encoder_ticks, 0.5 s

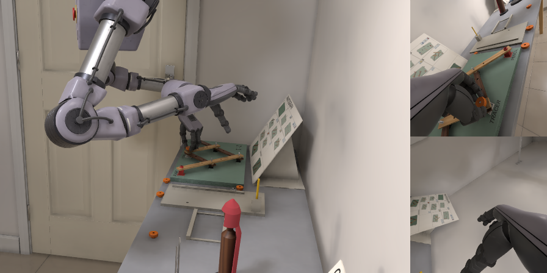R joints -35 30 140 -161 20 168, 351 -149 346, 70 8 -71, 60 48 64, 96, tips 15 -12 123, 26 105 124, 5 106 125, -16 106 122, -40 102 103. L joints -12 31 93 64 -64 -69, 349 361 62, 1 1 -100, -51 86 0, 18, tips 15 -32 123, 22 -65 125, 5 -64 124, -12 -43 56, -28 -40 50. Torso joints 579. Base. Camera -109 -1347 690, 28 91 -31, 96 -27 6
1645,2386,3645,213,2280,3963,96,15,-12,123,26,105,124,5,106,125,-16,106,122,-40,102,103,1916,2396,3110,2781,1322,1265,18,15,-32,123,22,-65,125,5,-64,124,-12,-43,56,-28,-40,50,579,0,0,2048

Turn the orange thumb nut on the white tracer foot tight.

1644,2387,3646,212,2280,3964,96,15,-12,123,26,105,124,5,106,125,-16,106,122,-40,102,103,2150,2294,2888,2643,857,663,3,17,-51,117,21,-53,121,5,-54,121,-12,-43,56,-28,-40,50,579,0,0,2048
